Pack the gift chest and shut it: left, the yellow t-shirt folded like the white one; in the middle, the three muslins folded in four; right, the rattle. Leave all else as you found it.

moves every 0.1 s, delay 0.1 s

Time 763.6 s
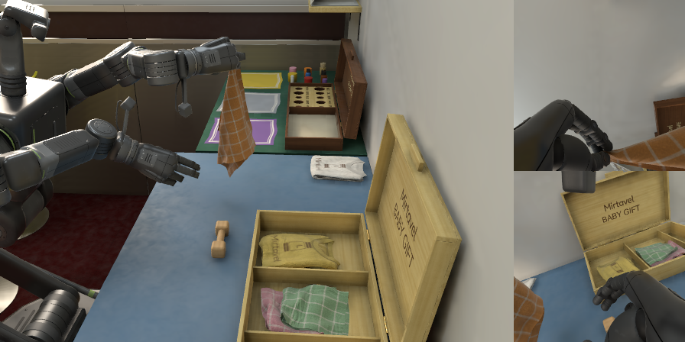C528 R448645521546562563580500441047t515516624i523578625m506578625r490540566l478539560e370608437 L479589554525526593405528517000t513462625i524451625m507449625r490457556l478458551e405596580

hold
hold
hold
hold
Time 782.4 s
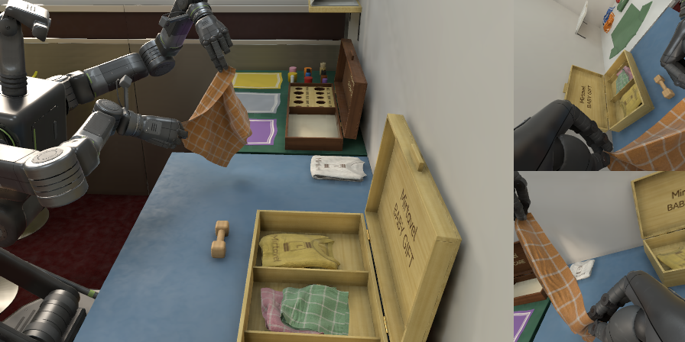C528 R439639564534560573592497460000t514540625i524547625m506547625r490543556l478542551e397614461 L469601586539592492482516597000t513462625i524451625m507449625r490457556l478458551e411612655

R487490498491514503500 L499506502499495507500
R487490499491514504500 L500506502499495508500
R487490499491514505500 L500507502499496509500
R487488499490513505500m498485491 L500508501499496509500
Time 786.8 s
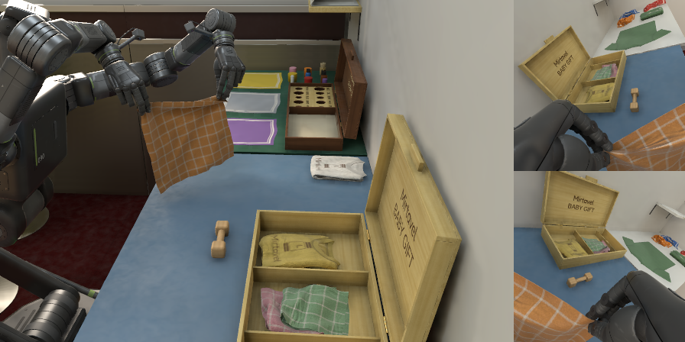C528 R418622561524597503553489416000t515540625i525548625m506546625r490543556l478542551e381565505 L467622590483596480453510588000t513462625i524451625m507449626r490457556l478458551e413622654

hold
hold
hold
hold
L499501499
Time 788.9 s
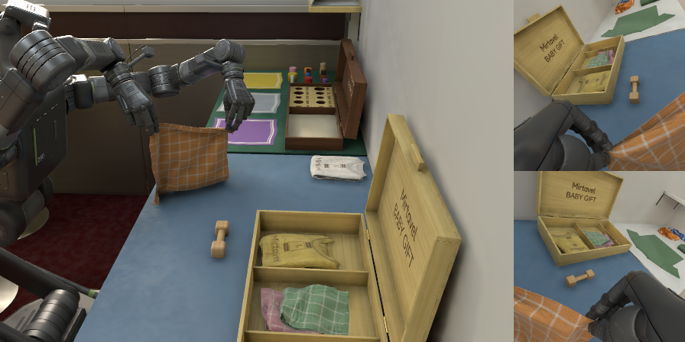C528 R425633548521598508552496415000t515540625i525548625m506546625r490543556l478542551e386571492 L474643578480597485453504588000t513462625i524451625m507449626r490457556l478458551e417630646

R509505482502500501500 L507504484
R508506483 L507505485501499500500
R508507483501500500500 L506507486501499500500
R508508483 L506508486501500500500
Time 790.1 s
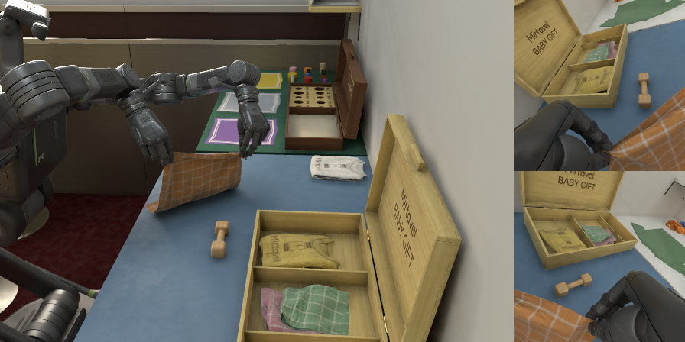C528 R437646529519597511552500415000t515540625i525548625m506546625r490543556l478542551e388580474 L484656560478597489452500588000t513462625i524451625m507449626r490457556l478458551e422630626

R506512486 L506511487
R506512486 L506512488
R506513487 L506513488
R506513488 L506513488499500499500
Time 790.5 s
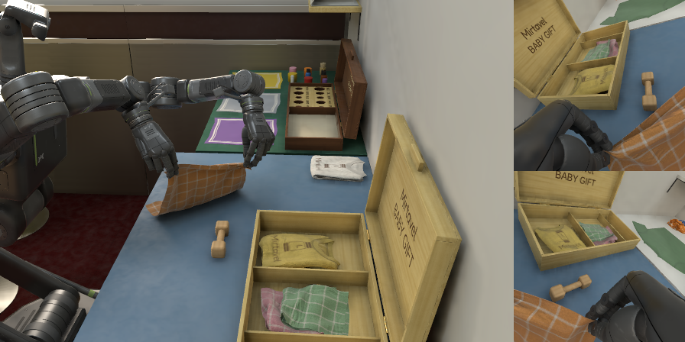C528 R439651524519598511552500415000t515540625i525548625m506546625r490543556l478542551e388583470 L487661556478597489452500588000t513462625i524451625m507449626r490457556l478458551e422631620

R506513488499500499500 L505513488
R506514488 L505513489499500499500
R506514489499500499500 L505514489
R505512490 L505512490499500499500
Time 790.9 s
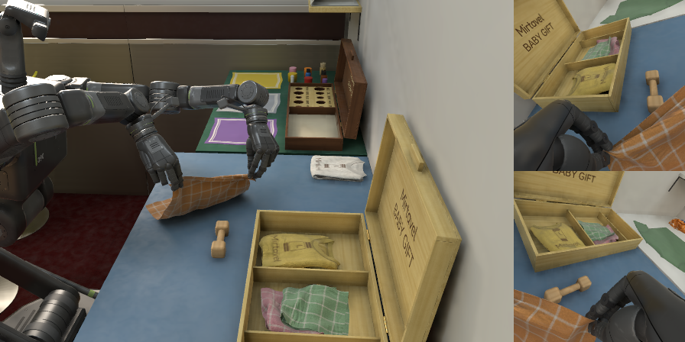C528 R442657519520597511552499415000t515540625i525548625m506546625r490543556l478542551e389587467 L490667551479597487452501588000t513462625i524451625m507449626r490457556l478458551e422632613

R504510491499500499500 L504510491
R502507494 L502507494
R501505497499500500500 L500504497
R500502499 L499501499
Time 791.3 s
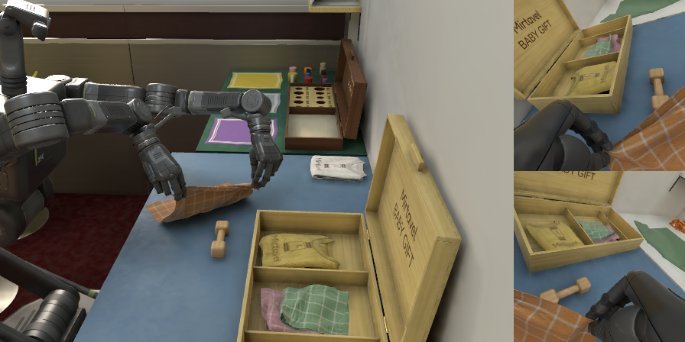C528 R444662515520598509552497415000t515540625i525548625m506546625r490543556l478542551e390590465 L492671547479597487453502588000t513462625i524451625m507449626r490457556l478458551e421630602

hold
hold
hold
L498499502499500500500
R499498501
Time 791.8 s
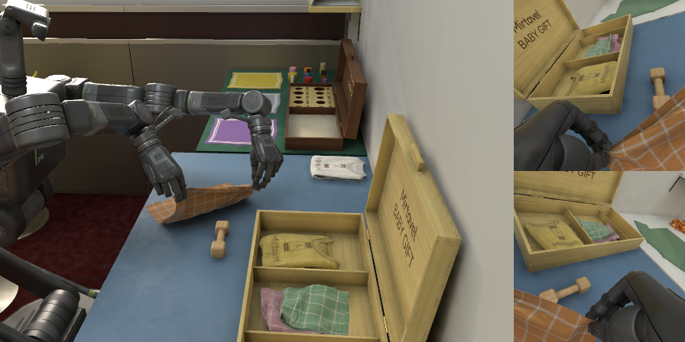C528 R444662515520598509552497415000t515540625i525548625m506546625r490543556l478542551e390590465 L492671546479597486453502588000t513462625i524451625m507449626r490457556l478458551e421630601

R500498502
L497498501
hold
hold
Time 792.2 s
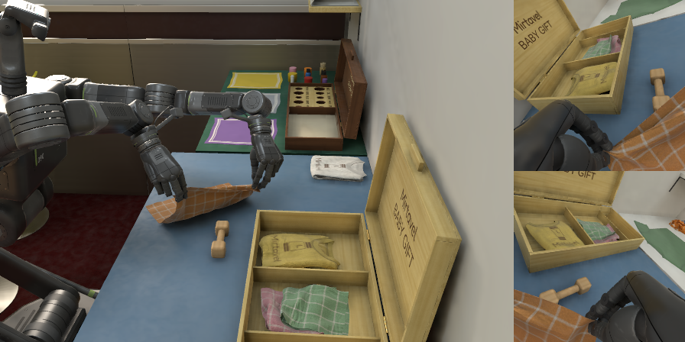C528 R445662515520598509552497415000t515540625i525548625m506546625r490543556l478542551e390590465 L492671547479597486453503588000t513462625i524451625m507449626r490457556l478458551e421630602

hold
R497499503 L497499502
R496500504e501497505 L496500503
R494500507499500499500 L495501505499500499500e503509521
R493500509 L493502507
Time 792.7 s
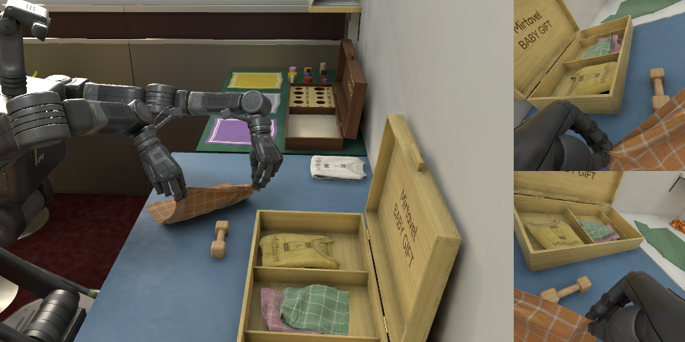C528 R444662516520597509552497415000t515540625i525548625m506546625r490543556l478542551e390589467 L492672547480597486453503588000t513462625i524451625m507449626r490457556l478458551e421633607

R491501512498500499500 L492503509498500500500t504480493i498508497
R490502513 L491503509498500499500t504482494i498507497
R489502513498500499500 L491503509498500499500
R489502513498500499500 L491503509498500499500
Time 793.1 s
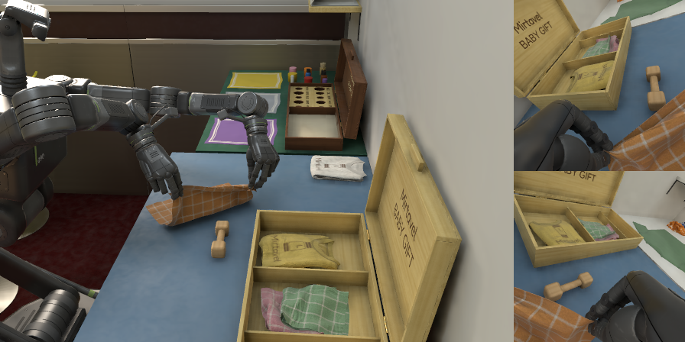C528 R441663521522597507552495415000t515540625i525548625m506546625r490543556l478542551e392588471 L489673550481597484453505588000t513461625i524451625m507449626r490457556l478458551e422638618

R489503513498500499500 L492503509498500499500
R489503513498500499500 L492502509498500499500
R489503513498500499500 L492502508497500499500
R490503513498500499500 L493502507497500499500
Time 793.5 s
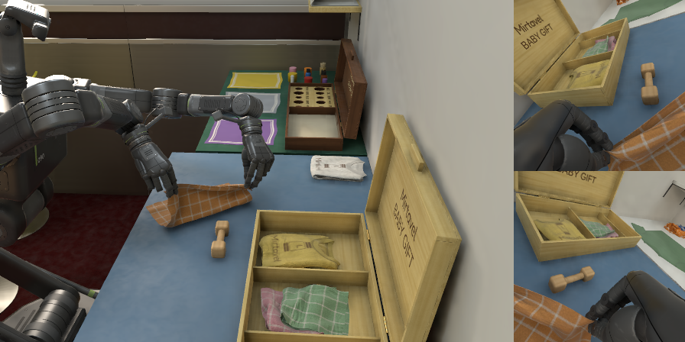C528 R437664525523597504552491415000t515540625i525548625m506546625r490543556l478542551e394588476 L486675553482597482453508588000t513461625i524451625m507449626r490457556l478458551e421641625

R490504513498500498500 L493503506497500499500
R490506512497500498500 L494502505497500499500
R490507512497500498500 L494503505497500499500
R491507512497500498500 L494503505497500499500
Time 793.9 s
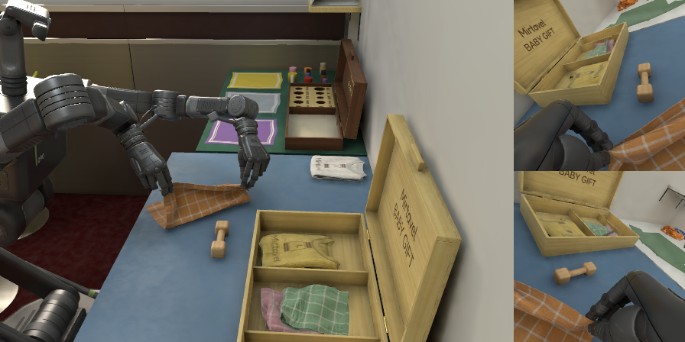C528 R433667531526597500552487416000t515540625i525548625m506546625r490543556l478542551e398588485 L484676556484596477453513587000t513461625i524451625m507449626r490457556l478458551e419646633

R492507512498500499500 L495504506498500498500
R492508512498500499500 L495504507498500498500
R492508511497500498500 L495504507497500499500
R492509511497500498500 L494504507497500499500
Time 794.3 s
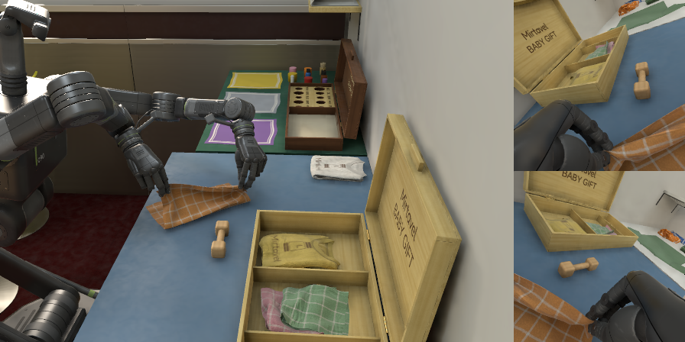C528 R429670536528596497552482416000t515540625i525548625m506546625r490543556l478542551e401590494 L482678559486596474453517587000t513461625i524451625m507449626r490457556l478458551e417650638

R492510511498500499500 L494505508497500498500
R493510511498500499500 L494505508497500498500
R493509511497500498500 L494505507497500499500
R492510511497500498500 L494504507497500499500e495505511
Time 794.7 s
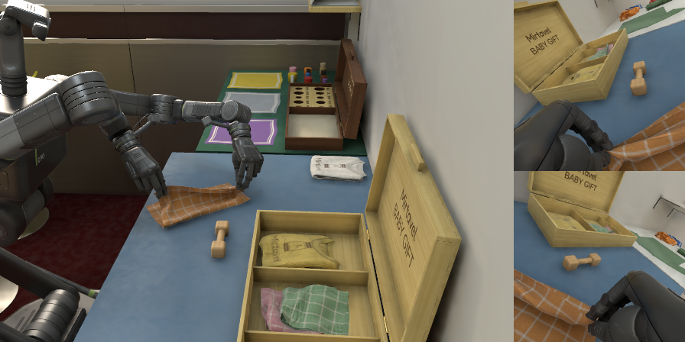C528 R427675541530595493551478417000t515540625i525548625m506546625r490543556l478542551e404593502 L480681562489594469453522586000t513461625i524451625m507449626r490457556l478458551e414653643

R493510510497500498500e507514518 L495505508498500498500
R493510509497500498500e509521514 L495505508498500498500
R493511509e511526509 L494506507497500499500
R494511509498500499500e510529508 L494505507497500499500
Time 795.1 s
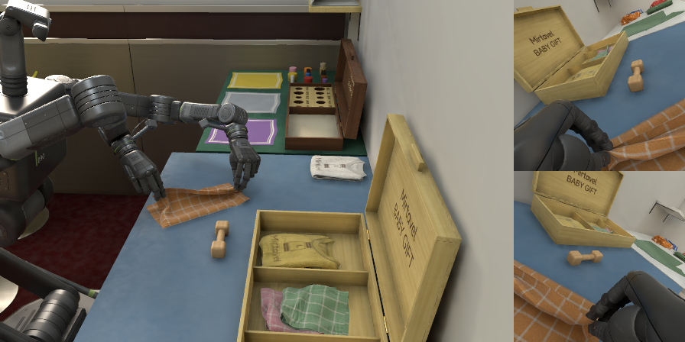C528 R424679545532594489551473418000t515540625i525548625m506546625r490543556l478542551e406598508 L479683565490594466454526585000t513461625i524451625m507449626r490457556l478458551e412655647

R495510507498500499500e508525507 L495505506
R495507506e505519506 L496501504499501499500
R495507504500500499500e504516504 L496503503
R497504502e503513501 L498501502
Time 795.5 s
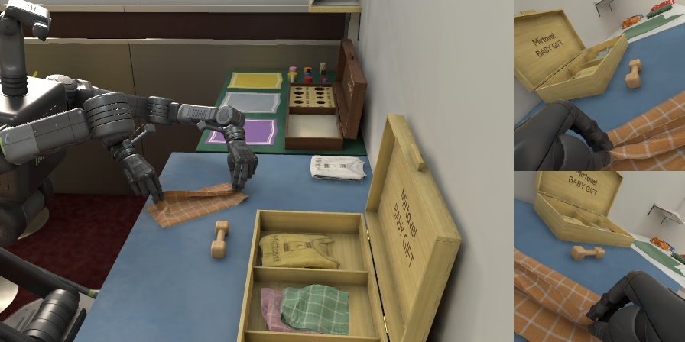C528 R422683548533593487550471419000t515540625i525548625m506546625r490543556l478542551e409608511 L477685567491593464454529584000t513461625i524451625m507449626r490457556l478458551e410658650

hold
R499500499 L499500500
hold
hold
hold
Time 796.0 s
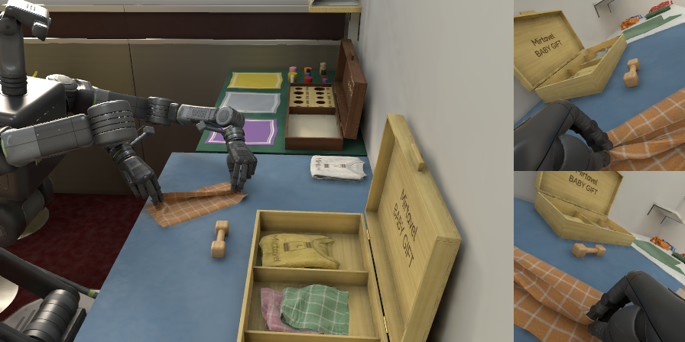C528 R422685549534593487550471419000t515540625i525548625m506546625r490543556l478542551e410611511 L476686568491593463455529584000t513461625i524451625m507449626r490457556l478458551e409658651

hold
R499500498
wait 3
Re501505499 L499499500499500499500
R498499500499500499500 L499499501
